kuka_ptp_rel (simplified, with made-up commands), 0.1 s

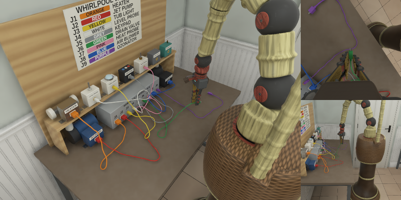R joints 32 25 34 109 -1 12 95, 401 -233 957, 0 -1 -100, -81 59 0, 12. Torso joints 416. Base. Camera 1 693 1777, 48 -60 -64, -78 -62 -1

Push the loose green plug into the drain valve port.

PTP_REL {A1 -0.30, A2 0.02, A3 -1.10, A4 -1.15, A5 0.09, A6 2.21, A7 -8.70}
GRIP(0.0)
